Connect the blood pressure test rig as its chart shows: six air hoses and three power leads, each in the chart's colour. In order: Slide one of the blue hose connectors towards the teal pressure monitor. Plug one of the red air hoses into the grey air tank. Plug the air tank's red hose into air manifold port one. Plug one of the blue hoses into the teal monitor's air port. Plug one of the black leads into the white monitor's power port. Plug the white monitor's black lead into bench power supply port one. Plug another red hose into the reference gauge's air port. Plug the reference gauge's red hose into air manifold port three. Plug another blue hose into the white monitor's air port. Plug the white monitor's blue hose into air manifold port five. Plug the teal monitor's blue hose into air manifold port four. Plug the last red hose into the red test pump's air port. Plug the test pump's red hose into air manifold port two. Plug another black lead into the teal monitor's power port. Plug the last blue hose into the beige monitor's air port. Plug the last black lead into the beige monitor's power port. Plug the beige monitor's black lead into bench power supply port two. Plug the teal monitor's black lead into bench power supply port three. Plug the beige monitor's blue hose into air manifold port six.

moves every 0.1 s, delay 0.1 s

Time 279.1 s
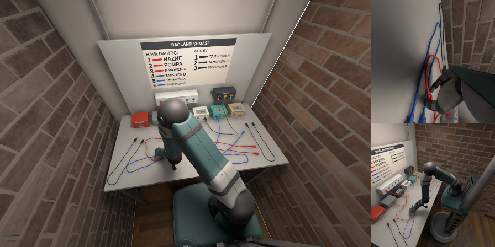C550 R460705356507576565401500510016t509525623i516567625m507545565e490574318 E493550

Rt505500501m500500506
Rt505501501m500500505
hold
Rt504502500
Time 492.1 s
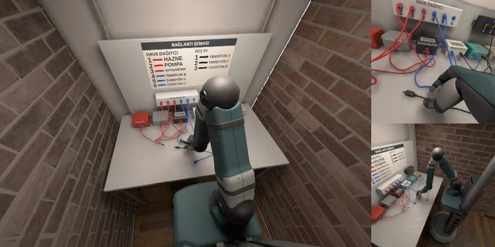C550 R499693358454589499531517594008t516530624i516563625m507543574e522556318 E493550

hold
hold
R496501500501497499500
R491502502503493497500
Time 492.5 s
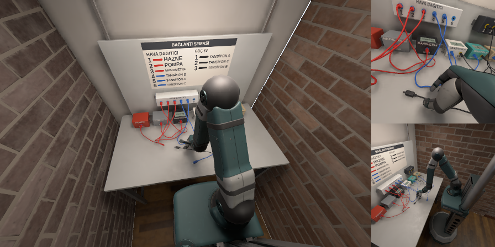C550 R499693358455589499529516594012t515528624i516565625m507543574e521556318 E493550

R484504504505488495500
R477507505506483493500
R475511504507481492500
R476513504507482493500
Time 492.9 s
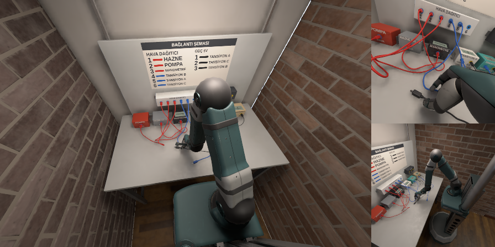C550 R491697360464593497508506600012t515528624i516565625m507543574e516560321 E493550

R482515502506487495500
R489515501504492497500
R494512500502496499500
R497509500
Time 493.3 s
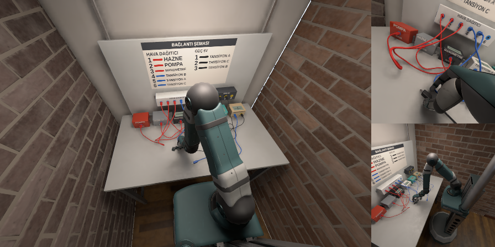C550 R486703361470595499494500600012t515528624i516565625m507543574e511566325 E493550

R499505500500500500500
R500502500
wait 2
Rt500504500i500497500
hold
